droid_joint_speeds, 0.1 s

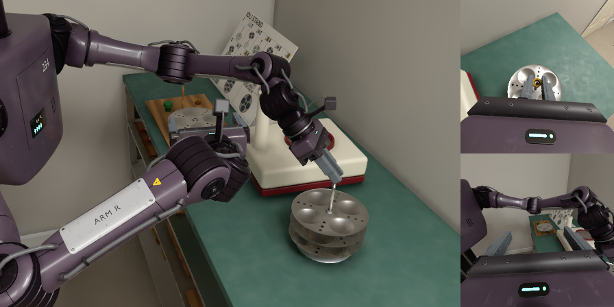R joints 61 48 -43 96 -62 54 -130, 472 -51 368, -26 96 -9, 96 27 2, 110. L joints 74 19 -60 64 -57 -38 -86, 751 62 200, 66 -16 -73, -24 -97 0, 17. Torso joints 704. Base. Camera 575 -922 837, -5 85 -52, 100 8 4

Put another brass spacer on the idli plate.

[0.00, 0.00, 0.00, 0.00, 0.00, 0.00, 0.00, 0.00, -0.16, 0.03, -0.14, 0.00, 0.31, 0.04, -0.13, 1.00, 0.000, 0.000, 0.000, 0.00]
